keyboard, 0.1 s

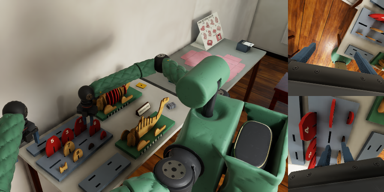R -284 1125 1236, -1 100 -6, 98 -1 -21, 30. L -464 913 823, 0 100 0, 47 0 88, 110. Base. Camera 1296, 2 59 80, 100 -4 0

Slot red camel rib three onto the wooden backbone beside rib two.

R> a26 f1 i1 e6 l1 L> a1
